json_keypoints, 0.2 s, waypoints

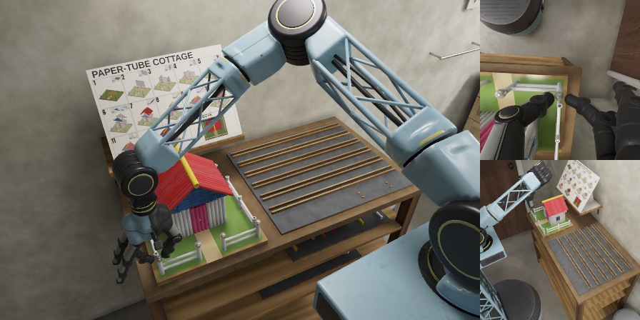R 553 432 104, 0 1 -100, 7 100 1, 18, tips 0 -22 176, 30 101 174, 0 19 178, -30 101 174. Base. Camera -77 489 870, 70 -35 -62, -47 -88 -3
{"arm": {"points": [552.8, 430.9, 224.3, 552.0, 413.2, 104.2, 554.4, 450.7, 104.5], "thumb": [0.0, -22.2, 175.9], "index": [30.3, 100.7, 174.3], "middle": [0.0, 18.6, 178.0], "ring": [-30.3, 100.7, 174.3]}, "base": [0.0, 0.0, 0.000]}

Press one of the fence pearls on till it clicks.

{"arm": {"points": [552.6, 429.7, 239.4, 551.2, 407.4, 119.1, 554.4, 455.4, 119.8], "thumb": [0.0, -27.5, 175.9], "index": [30.3, 115.3, 164.9], "middle": [0.0, 24.6, 178.0], "ring": [-30.3, 115.3, 164.9]}}
